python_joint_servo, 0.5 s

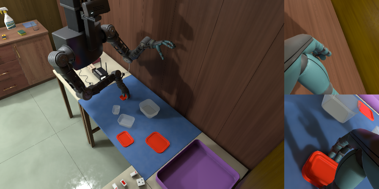R joints 19 -6 -86 83 -19 -97 99, 285 150 19, 2 -1 -100, 97 -26 2, 61, tips 15 6 124, 23 82 125, 6 82 125, -10 40 64. L joints 18 25 0 130 16 -41 28, 590 242 557, 88 -28 -38, -43 -10 -90, 96, tips 15 12 123, 21 -106 124, 4 -106 125, -13 -107 122. Torso joints 449. Base. Camera 1040 -880 1312, -35 62 -70, 84 54 6
right.servo_j([0.326, -0.099, -1.508, 1.455, -0.334, -1.700, 1.721])
right.gripper.move(0.061)
right.move_thumb(0.015, 0.006, 0.124)
right.move_index(0.023, 0.082, 0.125)
right.move_middle(0.006, 0.082, 0.125)
right.move_ring(-0.010, 0.040, 0.064)
left.servo_j([0.309, 0.437, 0.001, 2.272, 0.275, -0.713, 0.490])
left.gripper.move(0.096)
left.move_thumb(0.015, 0.012, 0.123)
left.move_index(0.021, -0.106, 0.124)
left.move_middle(0.004, -0.106, 0.125)
left.move_ring(-0.013, -0.107, 0.122)
torso.move(0.449)
base.move(0.000, 0.000, 0.000)

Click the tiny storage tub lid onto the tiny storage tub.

right.servo_j([0.331, -0.092, -1.495, 1.518, -0.333, -1.749, 1.690])
right.gripper.move(0.057)
right.move_thumb(0.015, 0.008, 0.124)
right.move_index(0.023, 0.082, 0.126)
right.move_middle(0.006, 0.080, 0.125)
